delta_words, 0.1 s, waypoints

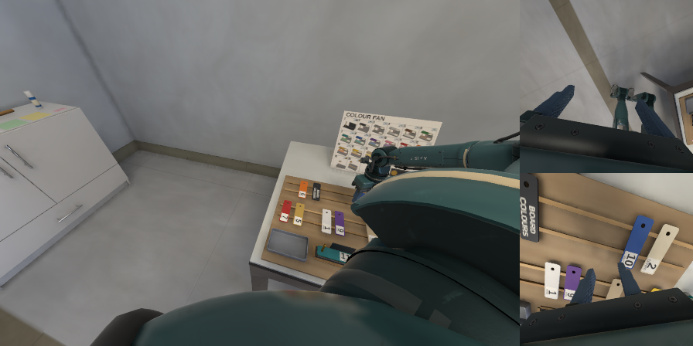R 400 532 447, 0 100 -1, 98 0 21, 41. L -493 212 33, 0 100 0, 82 0 57, 110. Base. Head -35 41. Camera 612, 0 66 75, 100 0 0

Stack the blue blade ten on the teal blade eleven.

R right 50 down 12 away 47 cw 19 tipright 1 L right 0 B500500500 E503499
